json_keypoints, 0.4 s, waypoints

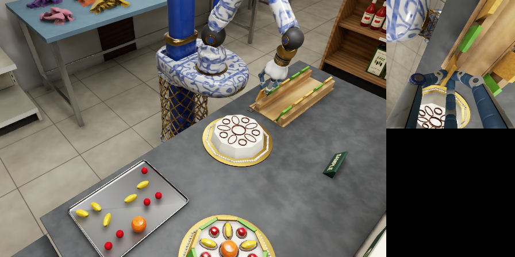R 402 -27 950, -23 0 -97, 97 1 -23, 5, tips 0 -16 146, 6 4 146, -7 4 146. Base. Camera 931 -932 1675, -53 49 -69, 68 74 1
{"arm": {"points": [430.4, -26.3, 1067.1, 390.2, -26.8, 953.3, 414.2, -26.6, 947.5], "thumb": [0.0, -15.7, 146.4], "index": [6.3, 4.1, 146.1], "middle": [-6.8, 4.3, 145.7]}, "base": [0.0, 0.0, 0.000]}

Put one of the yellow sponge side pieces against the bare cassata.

{"arm": {"points": [417.6, -104.3, 1113.9, 384.7, -109.8, 998.3, 404.0, -106.4, 994.3], "thumb": [0.0, -9.8, 143.9], "index": [0.8, -0.1, 142.5], "middle": [-1.2, 0.6, 142.5]}, "base": [0.0, 0.3, 0.000]}
